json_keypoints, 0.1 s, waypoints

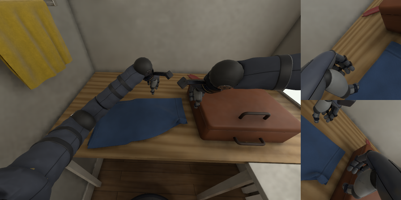R 508 -149 951, 1 -10 -100, 99 12 -1, 31, tips 15 23 124, 21 69 125, 4 70 125, -12 71 122, -28 73 109. L 639 35 903, 5 -1 -100, -97 24 -5, 31, tips 15 -24 125, 21 -70 125, 4 -70 126, -13 -70 122, -28 -73 109. Base. Head 6 43. Camera 136 8 1297, 72 7 -69, 10 -100 0
{"right": {"points": [507.3, -137.4, 1070.8, 482.5, -152.1, 951.5, 533.5, -146.0, 951.2], "thumb": [14.8, 23.4, 124.5], "index": [20.9, 69.3, 125.2], "middle": [4.3, 70.3, 124.8], "ring": [-12.3, 70.8, 121.6], "little": [-27.7, 72.7, 109.0]}, "left": {"points": [633.0, 35.5, 1023.1, 614.1, 40.7, 902.0, 663.7, 28.7, 904.5], "thumb": [14.5, -23.7, 124.6], "index": [20.9, -69.6, 125.3], "middle": [4.4, -70.2, 125.5], "ring": [-12.7, -70.3, 121.8], "little": [-28.0, -72.8, 109.4]}, "base": [0.0, 0.0, 0.000], "head": [0.098, 0.752]}

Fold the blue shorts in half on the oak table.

{"right": {"points": [505.5, -137.2, 1071.4, 480.8, -152.5, 952.2, 531.4, -146.2, 951.8], "thumb": [15.2, 23.7, 123.8], "index": [20.9, 69.5, 125.2], "middle": [4.3, 71.2, 124.2], "ring": [-12.4, 71.2, 121.6], "little": [-27.6, 72.9, 109.0]}, "left": {"points": [631.4, 36.0, 1024.0, 612.7, 41.2, 902.8, 662.6, 29.1, 905.5], "thumb": [14.6, -23.4, 124.7], "index": [20.8, -69.8, 125.3], "middle": [4.4, -70.3, 125.6], "ring": [-12.8, -71.0, 121.9], "little": [-27.9, -72.6, 109.4]}, "base": [32.3, -0.4, -0.020], "head": [0.097, 0.761]}
